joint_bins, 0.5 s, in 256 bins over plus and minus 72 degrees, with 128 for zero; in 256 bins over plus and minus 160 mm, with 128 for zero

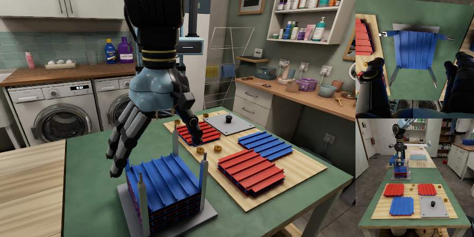R joints -11 55 -17 77 18 50 55, 869 10 175, 0 0 -100, 40 -92 0, 152, tips 0 -92 176, 30 106 170, 0 90 178, -30 104 172. Torso joints 703. Base. Camera 1213 17 413, -89 7 -44, 7 100 1

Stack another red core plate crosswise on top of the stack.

121 116 142 137 112 128 87 254 128 127 128 128 136 122 128 128 128 128 138 120 128 128 128 128
